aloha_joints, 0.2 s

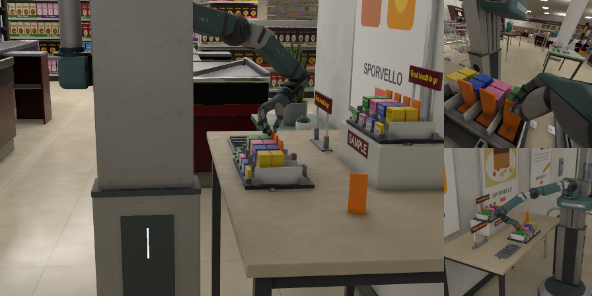R joints 55 93 31 105 -135, 308 -412 955, -54 3 -84, -1 100 4, 0, tips 17 40 123, 22 54 125, 5 54 124. Torso joints 858. Base. Camera -1492 -14 1348, 96 -12 -24, -13 -99 1
[0.958, 1.626, 0.546, 1.840, -2.357, 0.00, 0.017, 0.040, 0.123, 0.022, 0.054, 0.125, 0.005, 0.054, 0.124, 0.858, 0.000, 0.000, 0.000]

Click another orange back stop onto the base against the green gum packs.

[0.957, 1.607, 0.585, 1.820, -2.353, 0.00, 0.023, 0.084, 0.093, 0.019, 0.025, 0.107, 0.005, 0.035, 0.114, 0.858, 0.000, 0.000, 0.000]
